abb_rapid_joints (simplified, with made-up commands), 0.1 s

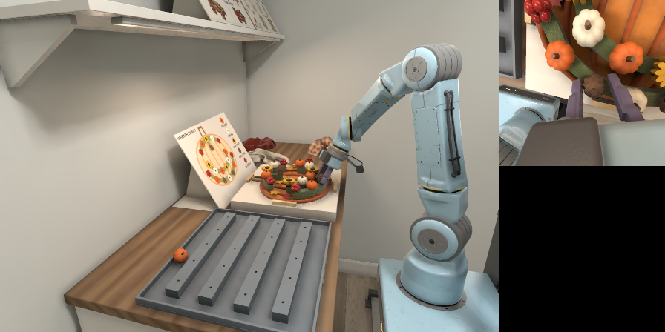R joints 28 7 -20 128 26 53 -114, 373 -213 949, 40 19 -90, 40 -91 -1, 35. Torso joints 408. Base. Camera 291 802 1363, 30 -89 -34, -95 -31 -4
MoveAbsJ [28.3,6.9,-19.9,127.5,26.2,53.0,-114.1], v10, fine, tool0;
g_MoveTo 35.3;
Set_torso [408.1];
Set_base [0.0,0.0,0.0];

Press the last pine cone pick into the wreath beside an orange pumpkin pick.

MoveAbsJ [28.2,6.6,-19.9,127.2,25.6,53.5,-113.7], v20, fine, tool0;
g_MoveTo 44.1;
Set_base [0.0,-0.2,0.0];
